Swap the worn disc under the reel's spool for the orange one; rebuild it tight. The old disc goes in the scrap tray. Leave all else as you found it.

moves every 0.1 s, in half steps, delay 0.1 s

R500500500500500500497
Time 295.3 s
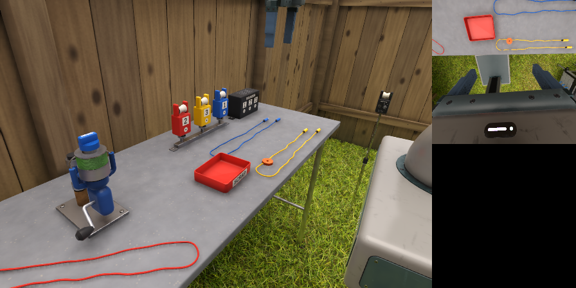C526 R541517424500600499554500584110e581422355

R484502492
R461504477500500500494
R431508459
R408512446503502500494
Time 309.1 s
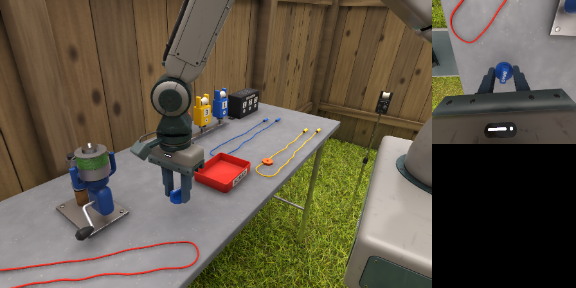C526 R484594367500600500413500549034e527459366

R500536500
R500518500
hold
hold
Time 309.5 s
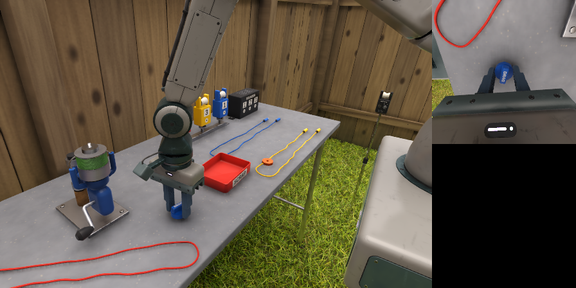C526 R484603367500600500413500549034e522465367

hold
R500502500
R500504500
R500508500
R500510500
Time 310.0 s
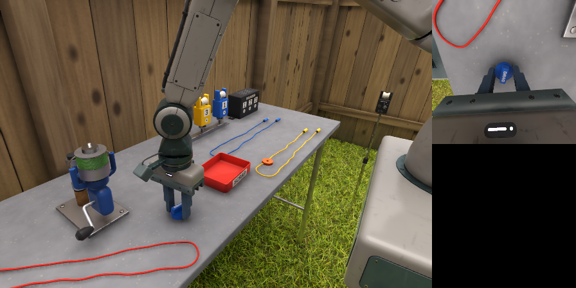C526 R484603367500600500413500549034e522465367

R500510500
R500508500
R500500500
hold
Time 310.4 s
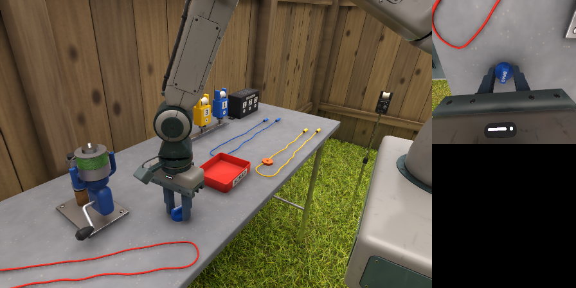C526 R484604367500600500413500549034e521467367

hold
hold
hold
hold
R500500500500500500516
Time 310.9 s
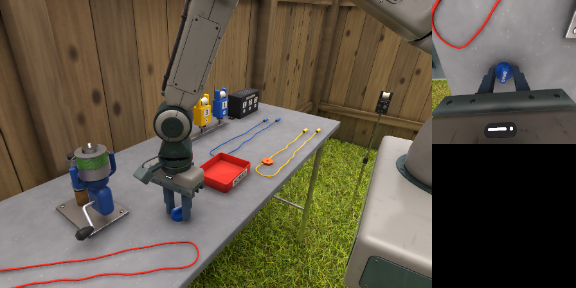C526 R484604367500600500413500549034e521466367

hold
hold
hold
R500490500
R500466500
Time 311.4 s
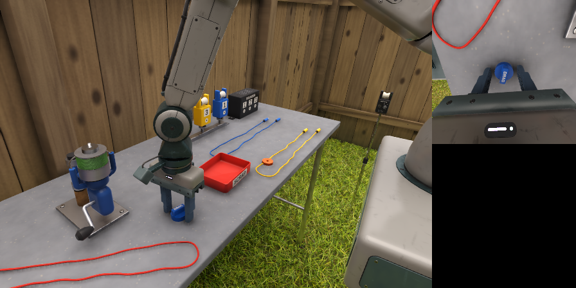C526 R484604367500600500413500549050e521466367

R500432500
R500402500
R497382500500500500506
R492372499
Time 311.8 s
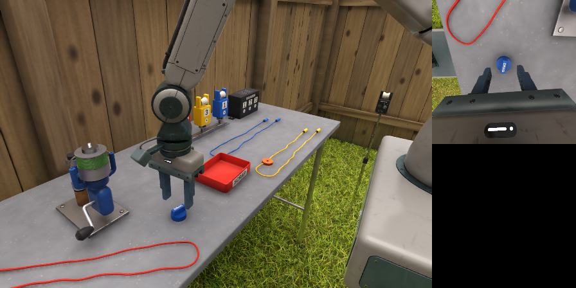C526 R484589367500600500413500549050e531453366

R479372498500500500512
R454382494
R427398491499500498507
R402416488
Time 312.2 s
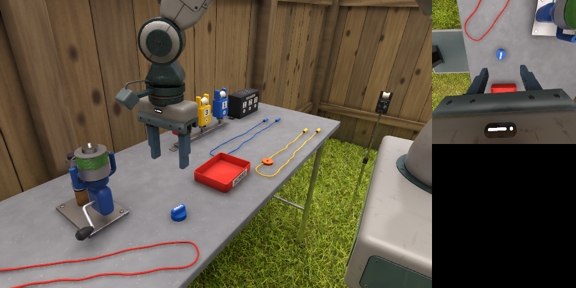C526 R479566367500600500413499549062e540444364

R388438485500500500505
R381462483
R389486484
R413516489500500500500
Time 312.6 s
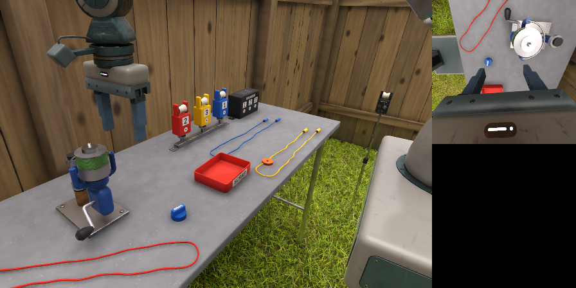C526 R454551363500600500413500549074e530453361

R442536492
R473548497
R493548500
R500542500
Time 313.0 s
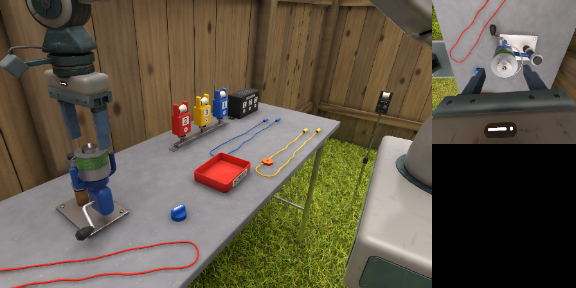C526 R444557362501600500413501549074e523461361

R500530500
R500516500
hold
hold
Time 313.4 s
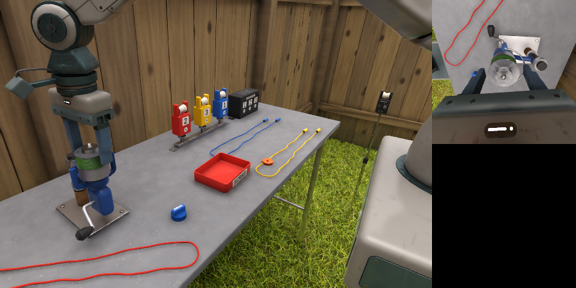C526 R444564362500600500413500549074e521464361

hold
hold
R499498498500500500460
R499498498500500500460
R499500498500500500460
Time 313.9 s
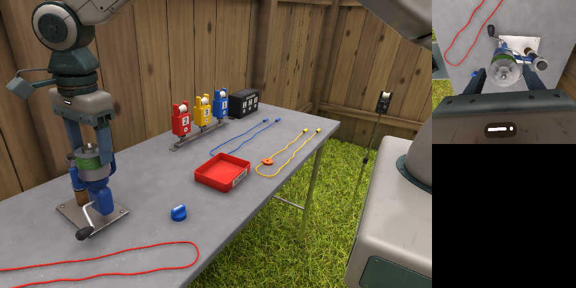C526 R444564362500600500413500549057e521464361

R500500500500500500490
R500496500500500500490
R500478500500500500490
R500456500
R500440500
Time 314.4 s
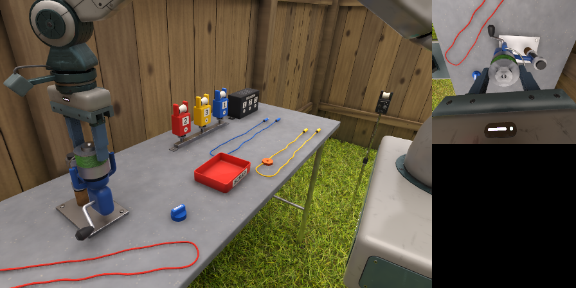C526 R444560362500600500413500549057e522462361

R500438500
R500436500
R500438500
R506450505
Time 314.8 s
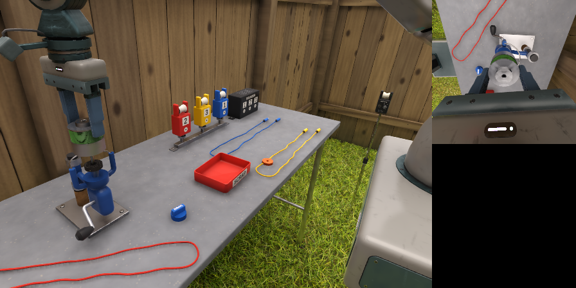C526 R444548362500600500413500549057e525458360

R516468515
R531484532
R544496547
R556512560
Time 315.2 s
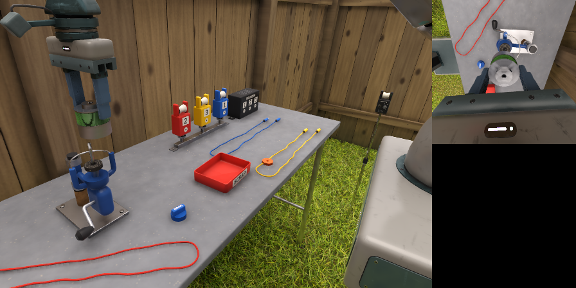C526 R448543366500600500413500549057e529453361

R564526567
R563540566
R558548559
R546552546
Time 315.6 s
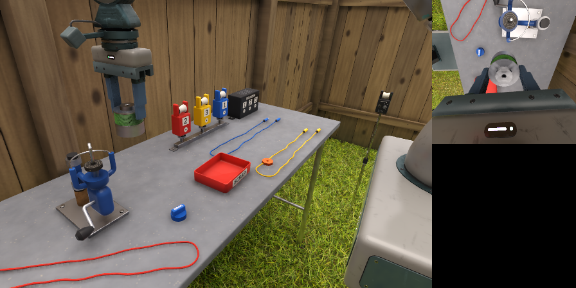C526 R461549379500600500413500549057e536449367

R532552534
R521552522
R515552514
R510554507
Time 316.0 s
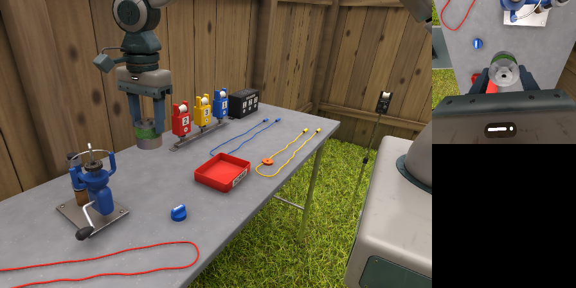C526 R467562386500600500413500549057e537451373

R506554505
R502554503
R501552502
R500552500
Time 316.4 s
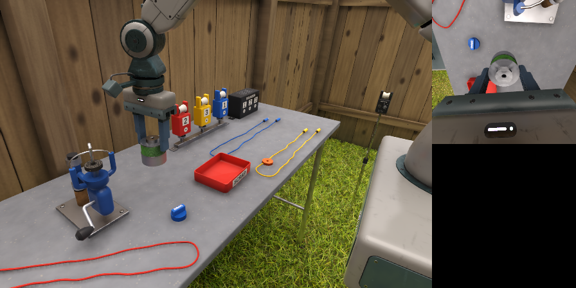C526 R468572387500600500413500549057e534455375

R502552499
R500554500
R500554500
R500552500
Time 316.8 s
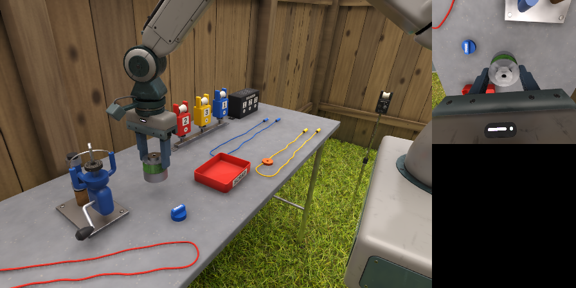C526 R468583387500600500413500549057e530461376

R502550499
R502544499
R500534500
R500518500
